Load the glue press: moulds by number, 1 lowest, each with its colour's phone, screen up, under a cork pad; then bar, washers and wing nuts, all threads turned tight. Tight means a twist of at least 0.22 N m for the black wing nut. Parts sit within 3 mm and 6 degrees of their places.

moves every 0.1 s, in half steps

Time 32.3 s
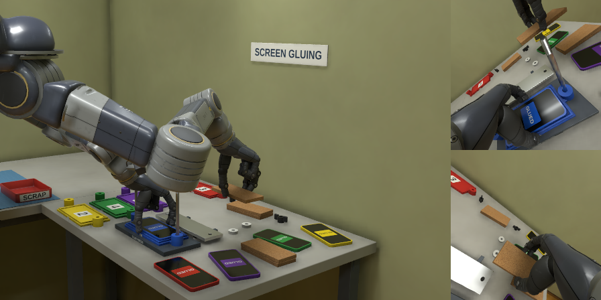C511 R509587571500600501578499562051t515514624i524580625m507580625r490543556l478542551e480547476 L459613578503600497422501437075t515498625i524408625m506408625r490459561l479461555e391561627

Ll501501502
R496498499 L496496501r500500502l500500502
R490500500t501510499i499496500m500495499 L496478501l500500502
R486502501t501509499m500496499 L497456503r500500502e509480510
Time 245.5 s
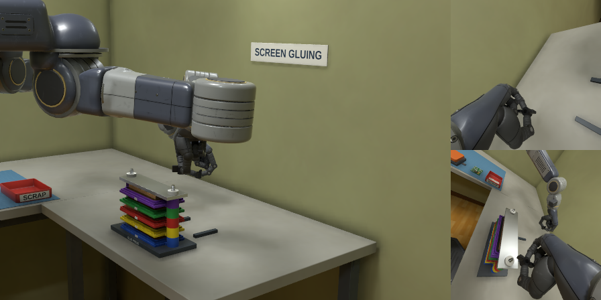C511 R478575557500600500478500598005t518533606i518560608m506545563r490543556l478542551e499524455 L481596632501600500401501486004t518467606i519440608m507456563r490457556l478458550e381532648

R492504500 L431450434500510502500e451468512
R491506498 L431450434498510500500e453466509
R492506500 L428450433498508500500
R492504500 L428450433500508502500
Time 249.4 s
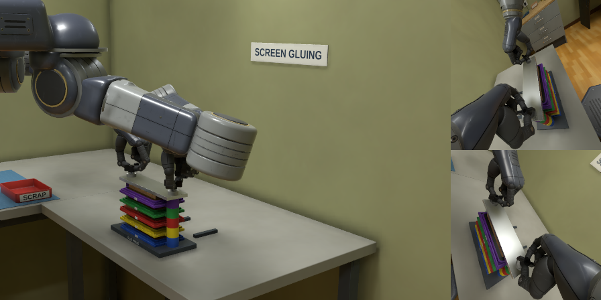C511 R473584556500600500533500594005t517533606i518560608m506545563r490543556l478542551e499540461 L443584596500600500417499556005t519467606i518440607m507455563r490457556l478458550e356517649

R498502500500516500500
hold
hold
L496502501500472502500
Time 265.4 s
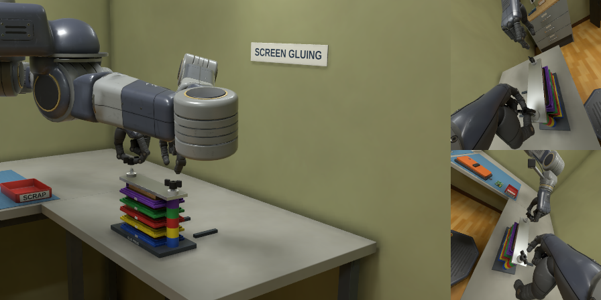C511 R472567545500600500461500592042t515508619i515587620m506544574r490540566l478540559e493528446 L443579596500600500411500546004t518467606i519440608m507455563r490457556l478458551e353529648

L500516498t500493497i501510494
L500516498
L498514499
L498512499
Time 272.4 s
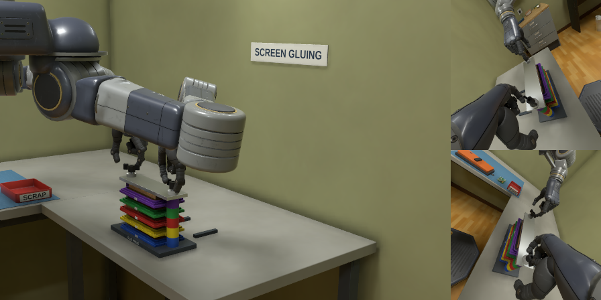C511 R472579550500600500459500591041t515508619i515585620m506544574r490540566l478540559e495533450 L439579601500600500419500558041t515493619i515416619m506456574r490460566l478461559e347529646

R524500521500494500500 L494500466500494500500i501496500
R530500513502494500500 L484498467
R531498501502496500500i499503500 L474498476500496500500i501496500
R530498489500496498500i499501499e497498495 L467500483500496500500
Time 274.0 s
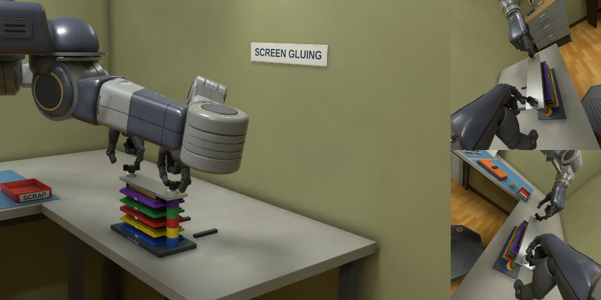C511 R473579550500600500445500583039t515508619i516581619m506544574r490540566l478540559e496534452 L438579601500600500411500546040t515493619i514419619m506456574r490460566l478461559e344527645

R516500525500494500500i499507500 L502500465500494500500i499492500
R525498519i499506500 L490500465i500494500
R531498507502496500500i499505500 L478498470501496498500i501495500
R532500496500496500500i499502500 L470498478502494500500i501497500
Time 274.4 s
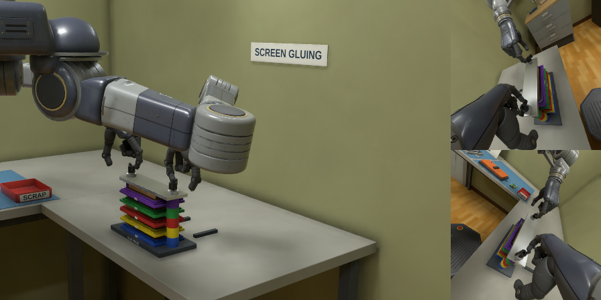C511 R478579553500600500441500581044t515508619i516589619m506544574r490540566l478540559e498535457 L436579595500600500410500543045t515493619i513410620m506456574r490460566l478461559e346526646

R529500485500496500500i498500500 L465500492500496500500
R521500474500496500500 L466500504500496500500i502502500e459496483
R511498469500496500500i499496500 L473500515500496500500i502504500e461494483
R500498467500494498500i500494500 L481500523500496500500i502507500e465498484
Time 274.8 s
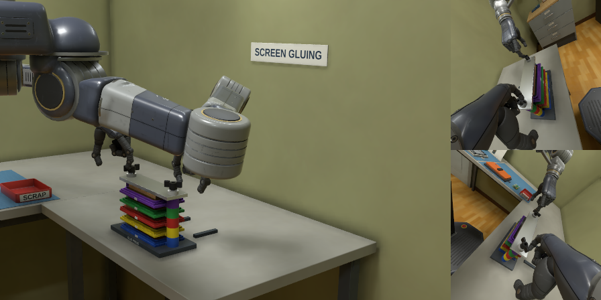C511 R482579548500600500439500579045t515508619i514592619m506544574r490540566l478540559e496536454 L430579596500600500408500540046t515493619i515407619m506456574r490460566l478461559e337525643

R487500472500494498500i501493500 L493500531500496500500i501508500e477498489
R474500477500494500500i501492501e490496484 L504500534500494500500i500508500
R468500487500494500500 L518500533502494500500i499507500
R465500500498494500500 L526500524500494500500i498503500
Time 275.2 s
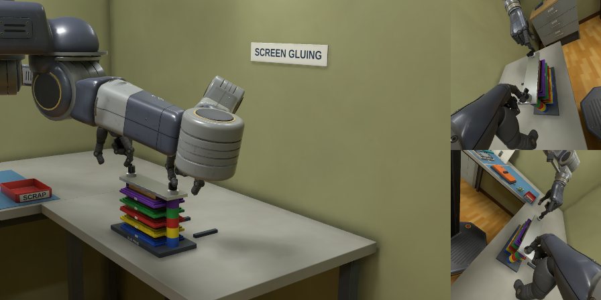C511 R478579545501600500436500577040t515508619i514583620m506544574r490540566l478540559e494536450 L431579601500600500407500537041t515493619i517418619m506456574r490460566l478461559e335525641

R468502514498494500500i502500500 L531500511500494500500
R474502521500494500500i502502500 L533500498502494500500i497497500
R485502514i502504500 L522500497502496500500i498495500
R493500504500498500500i501506500 Li498494500
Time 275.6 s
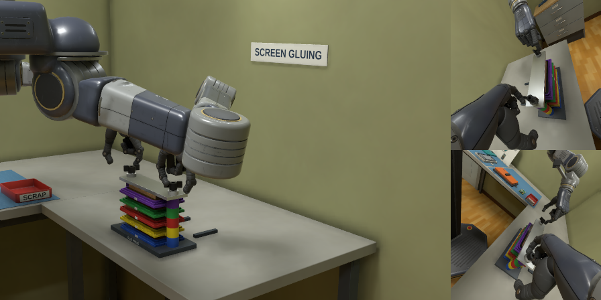C511 R474579548500600500434500575040t515508619i516582620m506544574r490540566l478540559e496536454 L436579602500600500406500534041t515493619i515418619m506456574r490460566l478461559e341525644

Ri500506500 Li499493500
Ri499506500
Ri499505500 Li500495500
Ri499505500 L500500498i500496500
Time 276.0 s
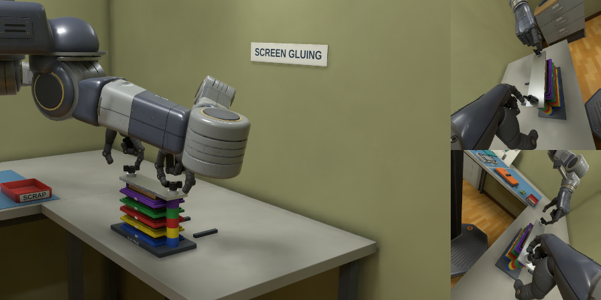C511 R474579548500600500433500575042t515508619i516586620m506544574r490540566l478540559e496536454 L436579602500600500406500534043t515493619i514414619m506456574r490460566l478461559e341525644

hold
R499500502 L501500496i501497501
R499500513500498500500i499503500 L505500486500498500500
R502500526500496500500 L510500475500496500500
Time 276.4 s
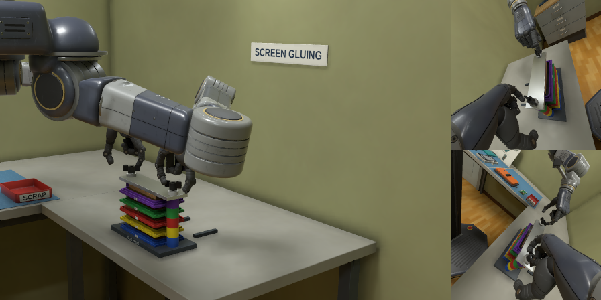C511 R474579549500600500433500574042t515508619i516587620m506544574r490540566l478540559e497536455 L437579600500600500406500533044t515493619i514412620m506456574r490460566l478461559e343525645

R511500530500496500500 L507500468500496500500i501498500
R521500526500496500500i499502499e516496531 L496500466500496500500
R526498514500496500500i498502499e511494518 L484500469500496500500
R530498503502496500500i498500499e504496509 L474500476500496500500i502500500
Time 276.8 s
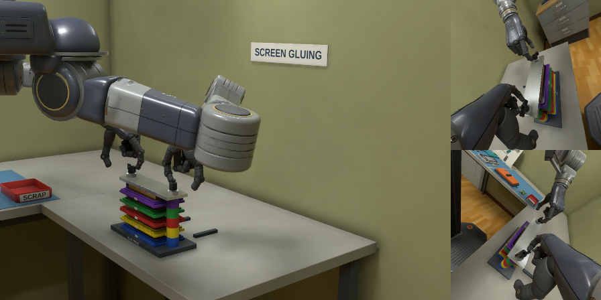C511 R478579554500600500430500571044t515508619i515590619m506544574r490540566l478540559e500536462 L436580594500600500404500530045t515493619i514410620m506456574r490460566l478461559e347526646

R529498491502494500500 L468498485500496500500i502501500
R526498481i499497500 L466498496500496500500i502503500
R518500473500496500500 L469500509500496500500i501504500e459488483
R507500468500494500500i500495501 L476500520500496500500i500506500
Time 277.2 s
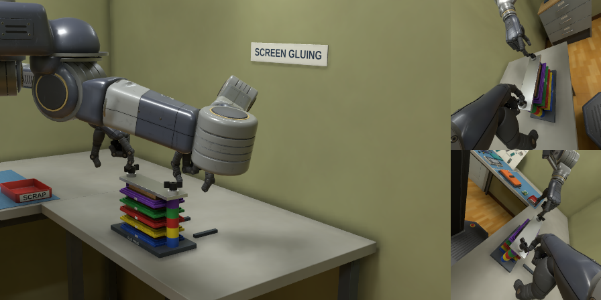C511 R483580550500600501427499568044t515508619i513591619m506544574r490540566l478540559e499536459 L430580594501600500404501526045t515493619i516409620m506456574r490460566l478461559e339525644

R494500468i501494501 L486500528500494502500
R483500473498496499500i502493501 L497500532500494502500i499507500
R473500482498494500500i503494500 L510500533502494500500i499506499
R467500490500492500500i503495500e497496497 L521500528502494500500i498505499
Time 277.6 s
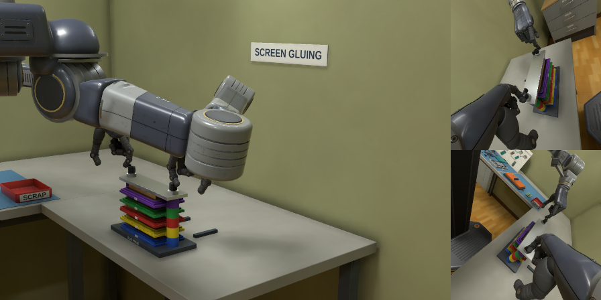C511 R480579546500600500425500566040t515508619i514583619m506544574r490540566l478540559e497537455 L430579599500600500403500523041t515493619i517418619m506456574r490460566l478461559e335524641

R464500505500492500500 L529500518500494500500
R469502516500494500500i501501501 L532500505500494500500i498498500
R479502526500494500500i501504501 L531502491500494500500i498495501
R491502531i500506501 L526500479502494500500i498493501
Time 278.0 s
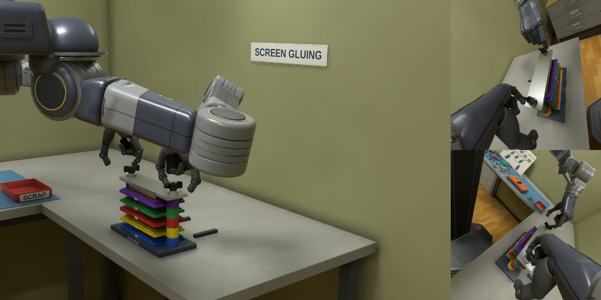C511 R475580550500600500422500562039t515508619i516581620m506544574r490540566l478540559e499537459 L436580599500600500402500519040t515493619i515419619m506456574r490460566l478461559e342525645

R502500533500496500500i500507500 L515500470502494500500i499492501
R513500530500494500500i499507500 L504500464500496500500i500493500
R524498521500494500500e513492530 L490498465500496500500
R529498511500496500500i498503500 L478498470500496500500i501497500
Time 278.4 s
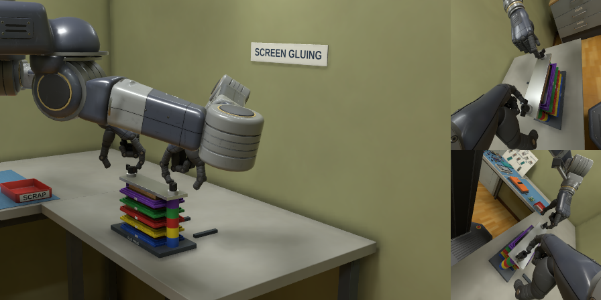C511 R479580555499600500419500559043t515508619i516589620m506544574r490540566l478540559e502536466 L436580593500600500401500515044t515493619i513411619m506456574r490460566l478461559e349527647

R531498499500496498500i498501499 L470500478500496500500
R528500489501496498500i498499499 L467500490500496500500i502501501
R523500478502496500500i499497499 L468500504500496500500i502503501
R513498470500496500500i499495500 L473500515500496500500i502505500e451484485
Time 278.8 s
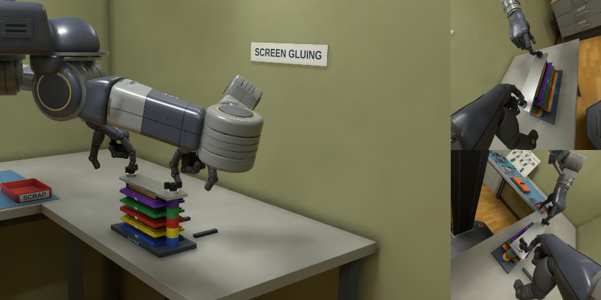C511 R484580553500600500417500556045t515508619i514592619m506544574r490540566l478540559e502537465 L430580592500600500401500512046t515493619i515407620m506456574r490460566l478461559e343528645

R501498469500496500500i500493500 L481500525500496500500i502508500e456486482
R491498469500494500500 L491500531500494502500i500509500e469488489
R478500477498494500500i502493501e494498485 L505500536i499508500
R470500485498494500500e498496490 L518500531502494500500i499506500
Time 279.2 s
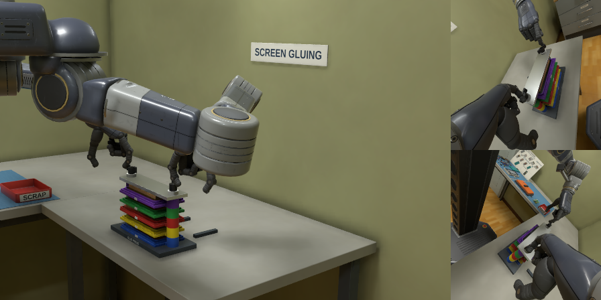C511 R482579547500600500416500554041t515508619i514584619m506544574r490540566l478540559e500537461 L429580597500600500400500510041t515493619i518417620m506456574r490460566l478461559e337525642

R465500498500492500500 L528500522502492500500i498502500
R467502508500494500500i502501500 L531500511500492500500
R475502516500494500500i502503500 L531500499500494500500i497495500
R482502521i501505500 L524500488500496500500i497493500
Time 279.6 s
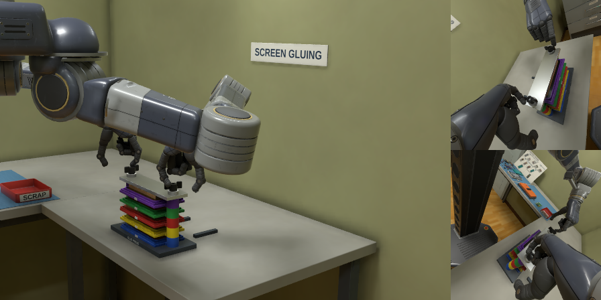C511 R476580549500600500413500550039t515508619i516580619m506544574r490540566l478540559e501537463 L435580599500600500400500505039t515493619i515421619m506456574r490460566l478461559e343526645

R491500521500496500500i500506500 L517500486i497491500
R497500515i500508500 L509500487500498500500i499490500
R500500510i499509500 L506500490i500490500
Ri498509500 Li500491500
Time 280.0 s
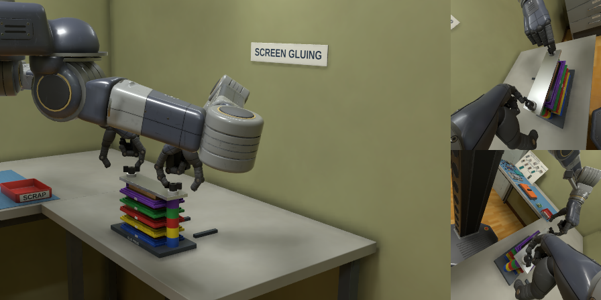C511 R476580552500600500412500548041t515508619i517584619m506544574r490540566l478540559e502537466 L437580597500600500400500504042t515493619i513415619m506456574r490460566l478461559e348527647

Ri498508500
Ri497507500 Li501494500
Li502495500
L501498496
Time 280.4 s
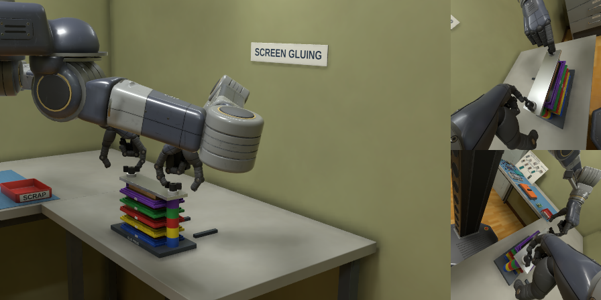C511 R476580552500600500412500548042t515508619i516587620m506544574r490540566l478540559e502537467 L437580597499600500400499503044t515493619i513412619m506456574r490460566l478461559e348527647

Ri497505500
Li503497500
hold
hold
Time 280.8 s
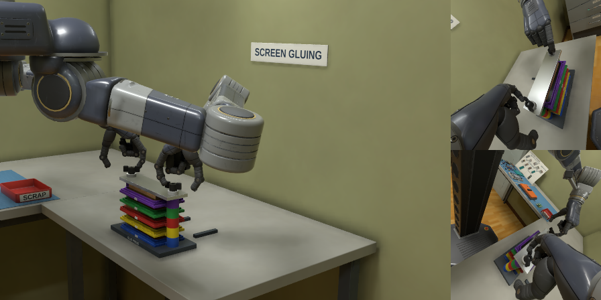C511 R476580552500600500412500548042t515508619i515587620m506544574r490540566l478540559e502537467 L437580597499600500400499503044t515493619i515412619m506456574r490460566l478461559e349527647

R500498502
Rt500500499i498501498 Lt500499499i501501498
R498494500t501507491i501490488 L501496498t500492490i501511488
R497490497t501511488i501488488 L502490501t501488488i501513489
R497484497500490498500t501511490i501488491 L503484503502490500500t501490490i501513492
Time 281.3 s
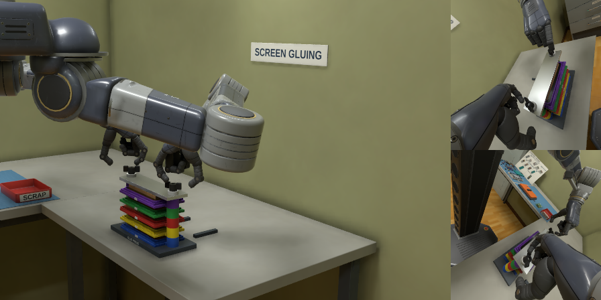C511 R475579552500600500412500548031t516514611i516578610m506544574r490540566l478540559e502537466 L437579597500600500400500504031t515485611i516422610m506456574r490460566l478461559e348527647

R494480501500476500500t501509495i501490498e513482528 L504482501502474500500t501491495i501510498
R494486508500468500500t501505498i501495499 L505486497500468500500t501496499i501506500
R494498508500464500500i501495500 L505496495500466500500i501505500
R494504508500464500500t500501500i500497500 L505504497500464500500t500499500
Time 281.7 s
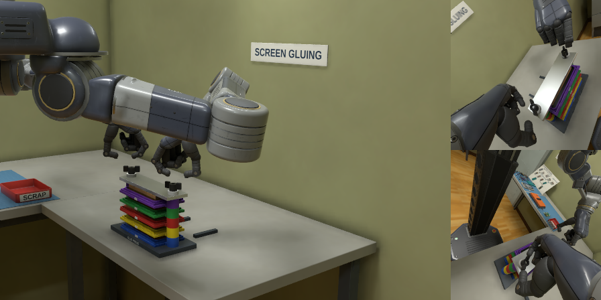C511 R474577553500600500404500528019t517523606i517570608m506544574r490540566l478540559e505534474 L438577597500600500402500482019t517478607i517431608m506456574r490460566l478461559e357527648

R494504508500464500500i500497500 L505504495500464500500
R493504506500464500500t500503500 L505502495502464500500t500496500e569508504
R491504506500466500500t500502500 L507502494502464500500t500499500i500501500
R493504506500466500500t501504499i501495498m500500499r500500499e506492544 L507504494500464500500t501496499i501505498m500500499r500500499
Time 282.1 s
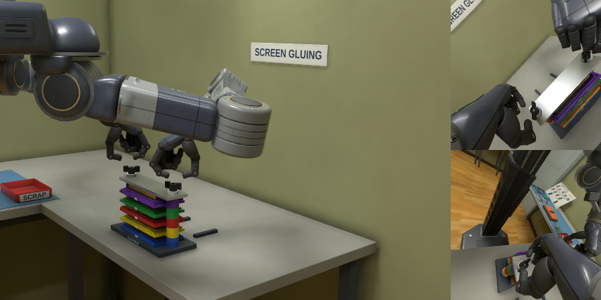C511 R473578555500600500400500501015t517525606i517567608m506544574r490540566l478540559e506535483 L440577596500600500410500456016t517475607i518433608m506456574r490460566l478461559e371530649

R493504506500464500500t500501500i500499500m500500501r500500501e505492546 L505506495500466500500t501499500i500501500m499500500r499500500
R494504508500464500500t500504499i500497499m500500499r500500499l501500499e503494547 L505504495500466500500i499499500r500500501
R492504508500466500500t500501501i499503501m500500501r500500501l501500500e503494545 L505504495500464500500t500499500r500500501e565498488
R493504506500466498500 L505504495500464500500i500499500e567480486
